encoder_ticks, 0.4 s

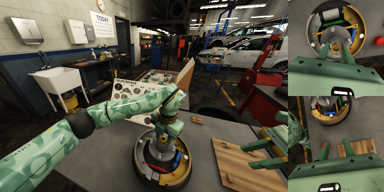R joints 122 105 -105 131 -92 91 -70, 325 -341 1069, 20 53 -82, 94 -35 0, 44. L joints 88 -3 -75 87 -150 133 174, 415 -81 1030, 1 0 -100, -71 -71 0, 42. Torso joints 333. Base. Head 0 31. Camera 158 0 1393, 86 0 -51, 0 -100 0
3441,3246,856,3535,1000,3082,1249,44,3044,2015,1198,3040,343,3556,4024,42,333,0,0,2048,2049,2396

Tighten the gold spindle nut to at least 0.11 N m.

3441,3246,856,3535,1000,3081,1248,44,3043,2014,1199,3041,341,3558,4023,25,333,0,0,2048,2050,2396
